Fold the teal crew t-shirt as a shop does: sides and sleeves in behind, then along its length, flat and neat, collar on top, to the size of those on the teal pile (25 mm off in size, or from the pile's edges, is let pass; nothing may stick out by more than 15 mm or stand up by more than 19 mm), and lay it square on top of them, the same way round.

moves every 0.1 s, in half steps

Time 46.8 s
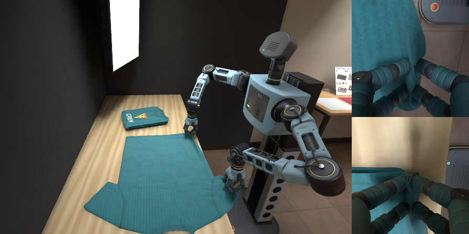C529 R537688526500600500599500513000t518491628i519508628m481509629r481492628e568596585 L580688411501600500599499513000t519510629i519494628m481492629r481508629e623608353

R515498501 L515500501
hold
hold
R502500501
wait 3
R502498501 L502492501
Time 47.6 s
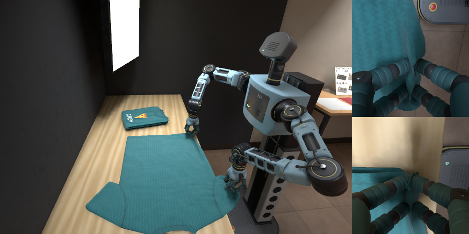C529 R539688526500600500599499513000t518491628i519508628m481509629r481492628e569596586 L582688411501600500599499513000t519510629i519494628m481492629r481508629e624608352

R502496501 L500484500
R502494501 L500478500
R500492500 L498476499
R500492500 L497474501
R500492500 L496472500
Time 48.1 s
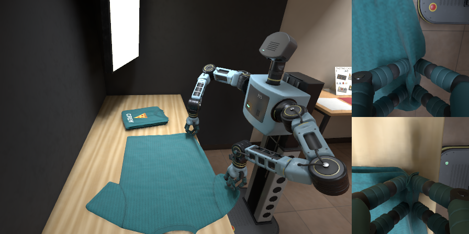C529 R538687526501600500599499513000t518491628i519508628m481509629r481492628e569596586 L581684411501600500599499513000t519510629i519494628m481492629r481508629e625606352

R498492499 L492470499
R497492501501500498500 L490470498
R496492500 L485468499
R496490500 L484468498
R496490500501500498500 L480468497
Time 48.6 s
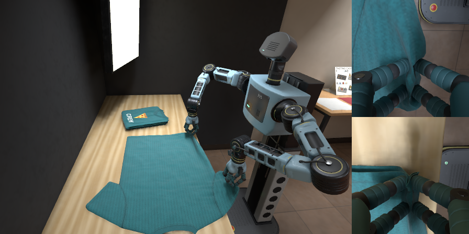C529 R537685526501600501599499513000t518491628i519508628m481509629r481492628e569596586 L578677410501600500599499513000t519510629i519494628m481492629r481508629e624605352

R494490500500500496500 L477468498
R492492499 L474466496
R490492498500500496500 L469466497
R490492498501500496500 L465468495
R490490498501500496500 L461468496
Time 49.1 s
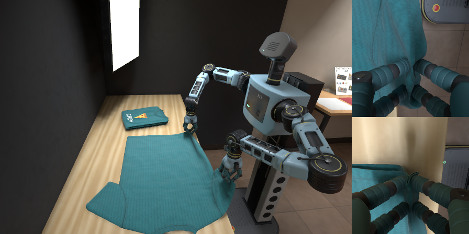C529 R535684526505600501599495513000t518491628i519508628m481509629r481492628e568595585 L572670409501600500599499513000t519510629i519494628m481492629r481508629e621604352

R488490498501500496500 L459470495
R487492499500500494500 L453470495501500503500e469494508
R485494499500500494500 L451474494
R484494498500500494500 L446476495
R482494497500500494500 L445478494
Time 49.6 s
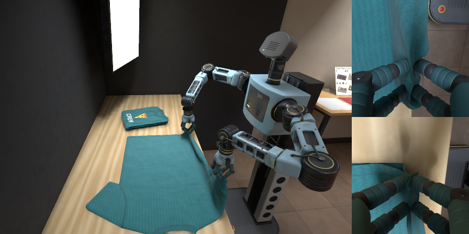C529 R532682525509600501599491513000t518491628i519508628m481509629r481492628e566594582 L561664408501600500599499513000t519510629i519494628m481492629r481508629e615603354

R481494499501500492500 L441480493
R482494497501500492500 L439482492
R481496499501500492500i500473482 L436486493
R482496497500500494500 L436490493
R482498497500500494500 L434494492
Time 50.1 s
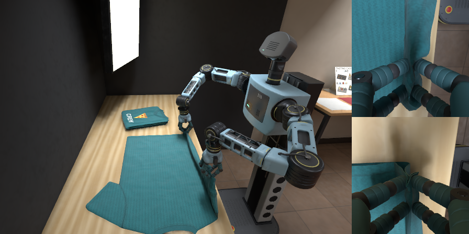C529 R528681525515599502598485513000t518491628i519508628m481509629r481492628e563595579 L547661406501600501599499513000t519510629i519494628m481492629r481508629e606605357

R480498497501500492500 L434496492
R479500499501500492500 L434498492
R479500499501500492500 L434502492
R481500499502500494500 L436506493e458498525
R482502497502500494500 L438510494e460498526
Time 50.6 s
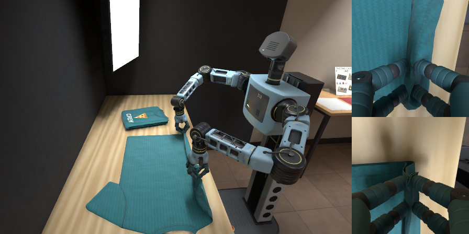C529 R523681524521598503597479512000t518491628i519508628m481509629r481492628e559596574 L532661404501600501599499513000t519510629i519494628m481492629r481508629e596606362

R482502497500500494500 L439512492e459502529
R484504498501500492500 L441516493
R484504498501500492500 L445520492
R484504496 L449522493
R485504499500500496500 L451524494499500504500
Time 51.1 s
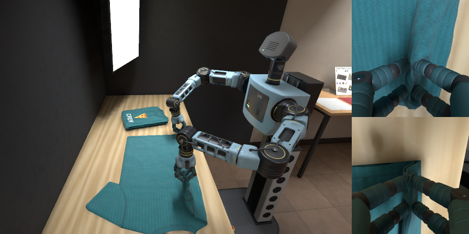C529 R519682524527596504596473512000t518491628i519508629m481509629r481492628e556598569 L519665402501600501599499513000t519510629i519494628m481492629r481508629e588607369

R487506499500500496500 L455526496
R489506500500500494500 L459526495
R490506498 L461528496
R490506498501500496500 L465530495
R492508499501500496500 L470530495
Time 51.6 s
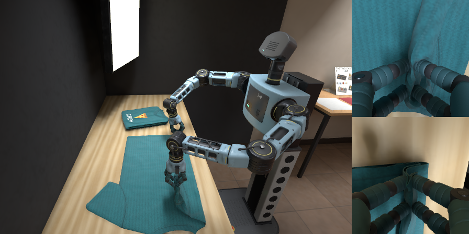C529 R516684523530595504594469512000t518491628i519508629m481509629r481492628e555600565 L509671401500600500599500513000t519510629i519494628m481492629r481508629e582609376

R494508500 L474530496
R494508500501500498500 L477530498
R496506499501498498500 L481530499
R496506500 L485530499
R498506499501500498500 L488528498
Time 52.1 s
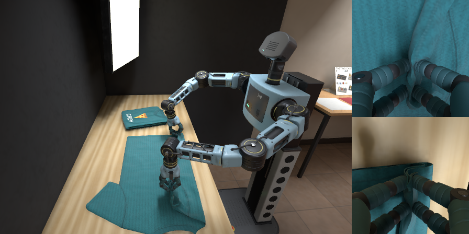C529 R514686523533594504594467512000t518491628i519508629m481509629r481493628e553602562 L504678401500600500599500513000t519510629i519494629m481492629r481508629e578612381

R498506499 L492528499
R500506500 L493526497
R500506500500500500500 L496526499
R500506500 L498524499
R502504501 L500522500
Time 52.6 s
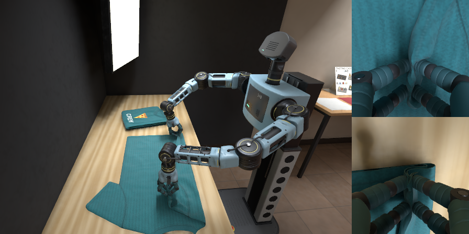C529 R513687523533594505593466512000t518491628i519508629m481509629r481493628e553603560 L502684400500600500599500513000t519510629i519494629m481492629r481508629e576615385

R502504501 L500518500
L502512501
hold
hold
hold
Rt500517491i500474483m500472482r500526483 L502498501t500482490i500526483m500527483r500473483
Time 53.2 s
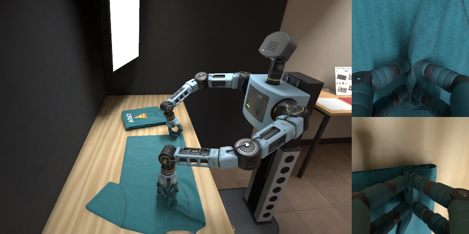C529 R513688523533594505593466512000t518491628i519508629m481509629r481493628e553603560 L502687400500600500599500513000t519510629i519494629m481492629r481508629e576616386

Rt500516492i500475484m500474483r500525484 L500498500t500484492i500524486m500525485r500475485
R500498500499500502500t500511495i500481490m500480489r500519490 Lt500488494i500517490m500519490r500482490
R500496500499500504500t500500501i500496499m500495498r500503499 L500498500500502500500t500499499i500502498m500504498r500497498
Rt500493503i500507502m500506502r500492502 Lt500506502i500491502m500493502r500507502
R501496498499500504500t500489503i500512502m500511502r500488503 L500496500t500510502i500486503m500488502r500512502
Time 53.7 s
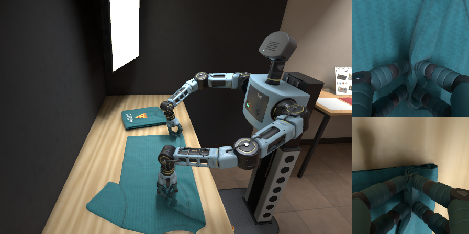C529 R513688523532595504594468512003t518489630i519509629m481510629r481491629e553603560 L501687400500600500599500513003t519511629i519492629m481491629r481509629e576616387

R496498499500500506500t500489502i500514502m500512502r500487502 L497496501t500511502i500485503m500487502r500513502
R492498499499500508500i500509501r500491501 L494498500501500503500t500507501i500490501r500509501
R492498499498500510500t500496500i500505500m500505500r500495500 L492498499500500504500t500504500r500505500
R492498499498500512500t500496500i500505500m500505500r500495500 L492498499500500506500t500504500i500496500m500495500r500505500
R490498498499500513500 L492498499
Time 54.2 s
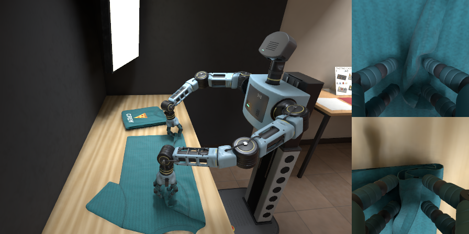C529 R511688522526596503596474513028t518478631i519522631m481522631r481478631e553602562 L499687400498600500599502513028t519522631i519478631m481478631r481522631e575616388

R490498498499500513500t500495500i500505500m500506500r500495500 L492498499498500506500t500505500i500495500m500495500r500505500
R490498498498500512500i500504500m500504500r500496500 L490498498m500496500r500504500
R492498499498500512500t500495500i500505500m500505500r500495500 L490498498498500506500t500505500i500494500m500495500r500505500
R492498499498500512500i500504500m500504500r500496500 L490498498m500496500r500504500
R490498498500500511500t500497500 L492496499500500506500t500503500
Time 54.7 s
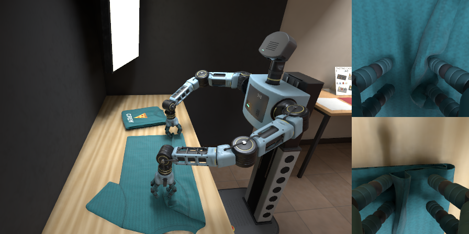C529 R508688522517598502598483513041t518471631i519528631m481528631r481472631e554601564 L496687400495600499599505512041t519529631i519471631m481472631r481528631e574615389

R484498498500500511500i500502500r500498500 L488496498499500508500m500498500r500502500
R480496497498500510500 L484494498500500511500i500499500
R478494496498500512500m500501500 L480494497500500511500i500499500
R475492497498500512500t500499500i500501500r500499500 L480492497498500510500t500501500m500499500r500501500
R475492497499500513500m500501500 L480492497498500512500i500499500
